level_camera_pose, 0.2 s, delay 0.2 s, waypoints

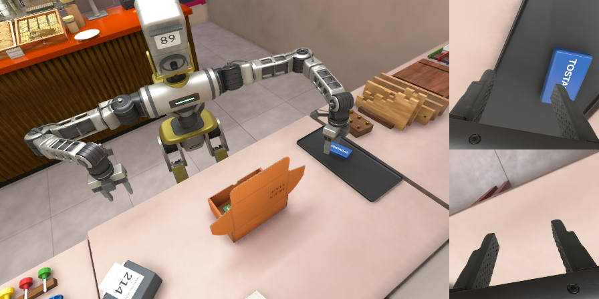R -455 692 486, 0 100 0, 93 0 36, 60. L 346 743 686, 2 100 -3, 72 1 70, 64. Base. Camera 829, -8 72 69, 99 12 0
R386673372500600500593500536060 L587686422502600497572501570064 B500500500

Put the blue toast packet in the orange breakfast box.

R386673372499600500594500535060 L601687430500600500570500572067
